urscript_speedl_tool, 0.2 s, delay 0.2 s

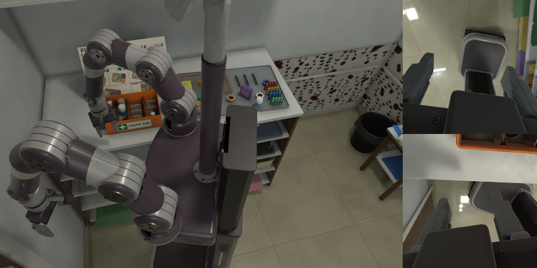R -391 1055 815, 1 100 -1, 89 -1 46, 56. L -457 957 375, 0 100 0, 11 0 99, 94. Base. Camera 1168, 2 80 61, 100 -2 0

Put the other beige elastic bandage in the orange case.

speedl(in_tool([0.002, 0.011, -0.001, 0.01, 0.00, 0.00]), a=5) # right
rq_move(104) # right
speedl(in_tool([-0.009, 0.008, -0.005, 0.01, 0.01, 0.00]), a=5) # left
rq_move(0) # left
set_base([-0.178, -0.111, -0.16])
